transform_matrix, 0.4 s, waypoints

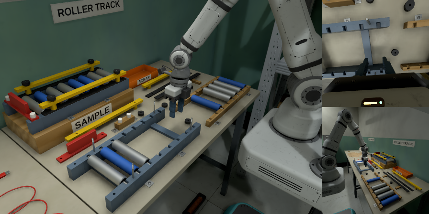R 437 185 98, 2 1 -100, 4 -100 -1, 42. Base. Camera -51 850 622, 55 -65 -52, -75 -66 2
matrix: 0.999 0.042 0.015 0.437 0.041 -0.999 0.007 0.185 0.015 -0.007 -1.000 0.098; gripper: 0.042
base: 0.000 0.000 0.000

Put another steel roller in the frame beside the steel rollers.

matrix: 0.999 0.041 0.007 0.443 0.041 -0.999 -0.002 0.014 0.007 0.003 -1.000 0.097
base: 0.000 0.000 0.001
